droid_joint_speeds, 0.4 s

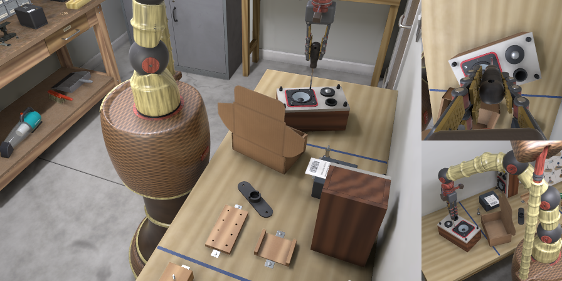R joints -36 10 26 86 0 57 -60, 497 341 270, 0 -1 -100, 99 11 0, 29. Torso joints 290. Base. Camera 692 -876 935, -35 66 -66, 91 41 -7

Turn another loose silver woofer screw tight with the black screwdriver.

[-0.01, 0.00, 0.00, 0.00, -0.01, 0.01, 2.27, 0.84, 0.000, 0.000, 0.000, 0.000]
